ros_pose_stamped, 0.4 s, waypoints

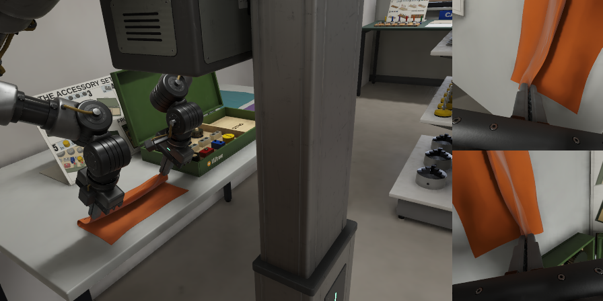R 390 -115 54, 52 1 -86, 86 2 52, 2. L 382 131 53, 52 1 -85, -85 -2 -52, 2. Base. Camera -346 512 530, 57 -71 -41, -80 -60 -7
right_pose: {position: {x: 0.3897, y: -0.1151, z: 0.0540}, orientation: {x: 0.675, y: 0.687, z: 0.191, w: 0.188}}
right_gripper: {position: 0.0023}
left_pose: {position: {x: 0.3821, y: 0.1311, z: 0.0529}, orientation: {x: -0.687, y: 0.675, z: -0.190, w: 0.191}}
left_gripper: {position: 0.0024}
base: {forward: 0.0000, left: 0.0000, turn_left: 0.000}

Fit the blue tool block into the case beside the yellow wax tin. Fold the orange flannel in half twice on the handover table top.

right_pose: {position: {x: 0.3757, y: -0.1148, z: 0.0370}, orientation: {x: 0.669, y: 0.680, z: 0.213, w: 0.209}}
right_gripper: {position: 0.0000}
left_pose: {position: {x: 0.3674, y: 0.1311, z: 0.0364}, orientation: {x: -0.681, y: 0.668, z: -0.212, w: 0.212}}
left_gripper: {position: 0.0000}
